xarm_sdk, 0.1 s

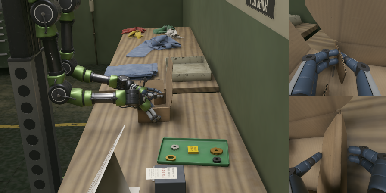R 553 -68 28, 58 26 -77, 16 -96 -21, 59, tips 0 -45 134, 12 31 131, -12 31 131. L 573 152 61, 95 11 -30, 11 -99 -1, 0, tips 0 8 145, 12 -7 138, -12 -5 137. Base. Camera 569 -1883 819, -4 94 -35, 100 3 -5
right.set_servo_cartesian([552.8, -68.0, 27.9, -164.8, -37.4, 0.1])
right.set_gripper_position(400)
right.move_thumb(0.0, -45.2, 133.8)
right.move_index(11.5, 31.2, 130.7)
right.move_middle(-11.5, 31.2, 131.0)
left.set_servo_cartesian([573.1, 152.0, 60.6, -177.4, -72.3, 3.9])
left.set_gripper_position(0)
left.move_thumb(0.0, 8.5, 145.1)
left.move_index(11.5, -6.6, 138.3)
left.move_middle(-11.5, -4.7, 137.1)
base.move(0.0, 0.0, 0.0)

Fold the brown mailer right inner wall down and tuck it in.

right.set_servo_cartesian([555.8, -85.1, 15.2, -175.6, -37.9, 0.2])
right.set_gripper_position(415)
right.move_thumb(0.0, -50.9, 133.7)
right.move_index(11.5, 31.3, 131.1)
right.move_middle(-11.5, 31.3, 131.0)
left.set_servo_cartesian([572.5, 149.6, 48.6, -180.2, -73.2, 7.1])
left.move_thumb(0.0, -7.9, 136.8)
left.move_index(11.5, 6.0, 131.2)
left.move_middle(-11.5, 5.8, 131.3)
base.move(0.4, 0.0, 0.0)
